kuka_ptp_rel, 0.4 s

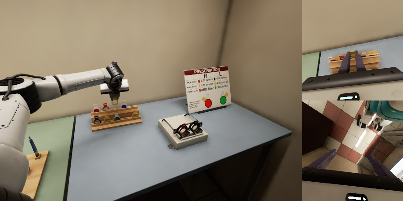R joints -13 134 44 104 138 -99 41, 346 -273 318, 0 0 -100, 0 100 0, 128. L joints 114 78 -116 76 -126 69 70, 506 741 141, 31 64 -70, 90 -44 0, 18. Torso joints 356. Base. Head 46 26. Camera 134 66 477, 63 65 -43, 72 -70 0

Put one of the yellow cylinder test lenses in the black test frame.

R: PTP_REL {A1 -0.04, A2 0.06, A3 0.01, A4 -0.08, A5 0.02, A6 -0.02, A7 -0.03}
L: PTP_REL {A1 6.32, A2 -5.46, A3 -2.10, A4 6.63, A5 1.71, A6 10.96, A7 6.48}
L: GRIP(0.0)
